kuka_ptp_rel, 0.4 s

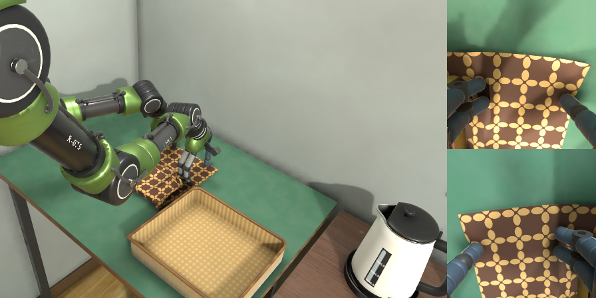R joints -17 27 60 -13 -49 -158, 670 -64 16, -1 0 -100, -100 -1 1, 81, tips 0 -53 145, 12 45 146, -12 44 146. L joints -16 26 62 -14 -50 -158, 667 75 16, -1 0 -100, 100 2 -1, 82, tips 0 53 145, 12 -48 146, -12 -44 146. Torso joints 693. Base. Camera -72 -659 806, 67 45 -59, 62 -78 10

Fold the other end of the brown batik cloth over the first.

R: PTP_REL {A1 -0.10, A2 -0.55, A3 0.75, A4 -0.03, A5 -0.23, A6 0.06}
R: GRIP(48.8)
R: SET_thumb({thumb_x 0.0, thumb_y 10.8, thumb_z -1.4})
R: SET_index({index_x 0.0, index_y -8.8, index_z -2.2})
R: SET_middle({middle_x 0.0, middle_y -8.8, middle_z -3.5})
L: PTP_REL {A1 -0.08, A2 -0.56, A3 0.72, A4 -0.02, A5 -0.19, A6 0.04}
L: GRIP(54.6)
L: SET_thumb({thumb_x 0.0, thumb_y -15.4, thumb_z -1.5})
L: SET_index({index_x 0.0, index_y 8.1, index_z 0.0})
L: SET_middle({middle_x 0.0, middle_y 9.9, middle_z -1.0})
